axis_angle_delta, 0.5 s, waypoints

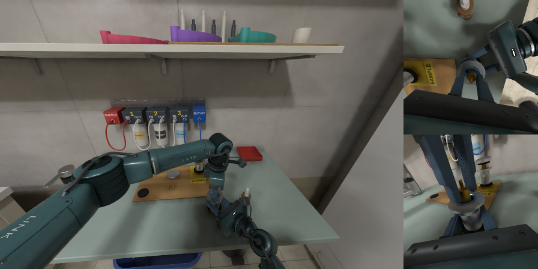R 476 -99 41, 84 51 -18, 52 -85 0, 40. L 473 -100 98, 2 3 -100, -97 24 -2, 27. Base. Camera 120 -10 521, 89 -10 -45, -11 -99 0

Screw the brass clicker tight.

right position: 0.0 -0.1 -0.2; rotation: 0.09 0.95 -0.30 0.6; gripper: 3.0
left position: 0.0 0.0 0.0; rotation: -0.03 -0.03 1.00 67.8
base: 0.0 0.0 0.0
